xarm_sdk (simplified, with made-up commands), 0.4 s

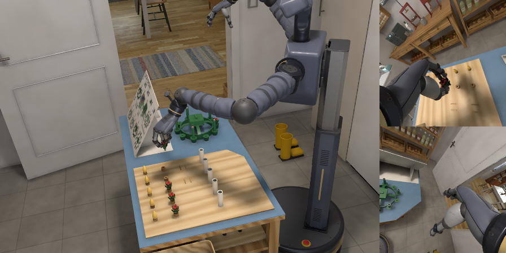R 481 -166 481, 0 0 -100, 100 0 0, 96, tips 15 -12 123, 21 106 124, 4 106 125, -13 107 122, -28 104 102. L 527 509 194, 0 1 -100, -57 -82 -1, 24, tips 15 -29 124, 23 -68 125, 6 -69 125, -10 -42 56, -22 -42 51. Base. Camera -154 1746 1161, 35 -77 -54, -93 -36 -8
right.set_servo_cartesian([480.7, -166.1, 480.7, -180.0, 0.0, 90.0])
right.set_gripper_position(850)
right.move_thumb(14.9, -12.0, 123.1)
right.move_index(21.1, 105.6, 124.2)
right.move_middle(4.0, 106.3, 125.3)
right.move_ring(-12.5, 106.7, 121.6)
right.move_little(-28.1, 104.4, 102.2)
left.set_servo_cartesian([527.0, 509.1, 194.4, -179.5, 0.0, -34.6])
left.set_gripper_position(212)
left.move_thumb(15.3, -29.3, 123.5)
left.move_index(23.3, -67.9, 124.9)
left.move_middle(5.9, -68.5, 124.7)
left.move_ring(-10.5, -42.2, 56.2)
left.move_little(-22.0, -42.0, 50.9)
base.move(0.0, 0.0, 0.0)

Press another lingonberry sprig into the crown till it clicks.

right.set_servo_cartesian([481.2, -166.6, 480.5, -180.0, 0.0, 90.0])
left.set_servo_cartesian([533.3, 421.5, 272.0, -179.6, 0.3, -49.5])
left.set_gripper_position(82)
left.move_thumb(17.4, -53.3, 115.1)
left.move_index(21.7, -55.3, 121.6)
left.move_middle(5.4, -56.2, 120.2)
left.move_ring(-10.7, -42.4, 56.1)
left.move_little(-21.3, -41.2, 51.4)
base.move(-0.2, 0.0, 0.0)
